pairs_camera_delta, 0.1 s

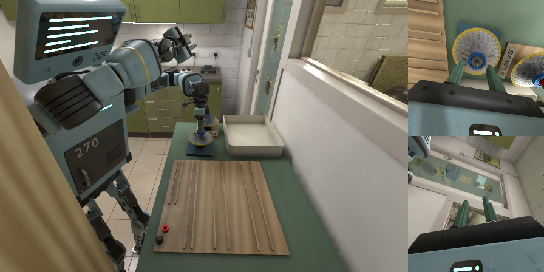R -51 -376 763, 44 -51 74, -48 -83 -28, 29. L -18 -54 1042, -1 83 55, 12 -55 83, 48. Base. Camera 688, 1 -83 -55

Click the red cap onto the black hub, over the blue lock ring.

R: position x=+0 y=+0 z=+0 | L: position x=-7 y=-7 z=-42 rotation rx=+0.0 ry=-2.4 rz=-1.6 grip=-12 | base forward=+0 left=+0 turn_left=+0.0
